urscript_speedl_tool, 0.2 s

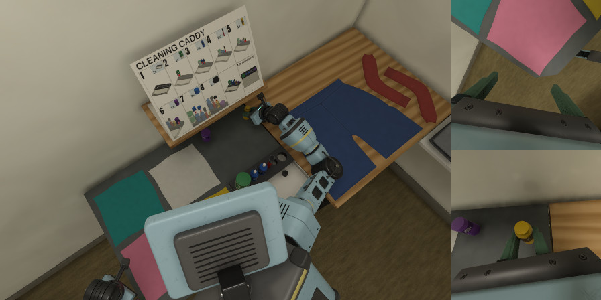R 111 1106 686, -53 70 48, 68 1 74, 27. L -331 1026 -69, 0 100 0, 85 0 -52, 110. Base. Camera 1210, 0 92 40, 100 0 0

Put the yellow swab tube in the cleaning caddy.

speedl(in_tool([-0.087, -0.034, -0.127, 0.50, 0.00, -0.50]), a=5) # right
rq_move(201) # right
speedl(in_tool([0.000, 0.000, 0.000, 0.00, 0.00, 0.00]), a=5) # left
rq_move(0) # left
set_base([0.000, 0.000, 0.00])
